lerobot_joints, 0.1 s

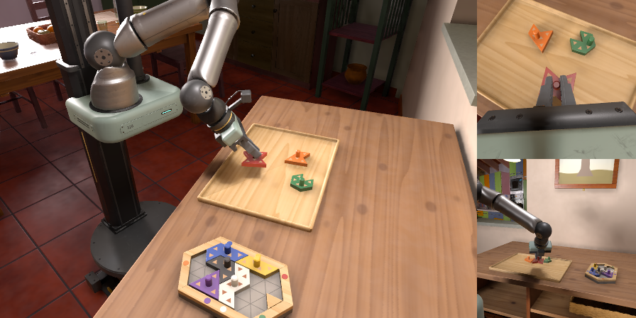R joints 125 -65 109 126 114 83 51, 529 115 81, 38 52 -76, 81 -59 0, 12. Torso joints 480. Base. Camera 1028 -481 593, -56 60 -57, 73 68 0
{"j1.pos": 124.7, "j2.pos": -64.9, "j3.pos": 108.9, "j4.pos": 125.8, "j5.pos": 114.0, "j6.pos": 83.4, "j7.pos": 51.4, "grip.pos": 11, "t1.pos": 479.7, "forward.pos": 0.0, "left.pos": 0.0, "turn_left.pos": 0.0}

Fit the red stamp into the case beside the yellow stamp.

{"j1.pos": 125.8, "j2.pos": -64.0, "j3.pos": 107.6, "j4.pos": 124.5, "j5.pos": 112.6, "j6.pos": 82.8, "j7.pos": 53.9, "grip.pos": 0, "t1.pos": 479.7, "forward.pos": 0.0, "left.pos": 0.1, "turn_left.pos": 0.0}
